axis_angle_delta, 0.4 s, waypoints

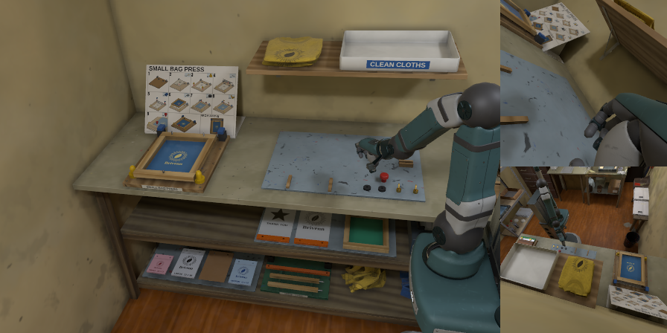R 289 -375 115, 11 -29 -95, 53 -79 31, 20, tips 17 23 106, 17 71 108, 6 44 74. Base. Camera 320 922 1004, 22 -79 -57, -97 -22 -7

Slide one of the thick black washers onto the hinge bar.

position: 0.0 0.0 0.0; rotation: -0.13 0.92 -0.38 0.1; gripper: 1.9; thumb: 0.0 0.0 0.0; index: 0.0 0.0 0.0; middle: 0.0 0.0 0.0
base: -4.4 0.0 0.0
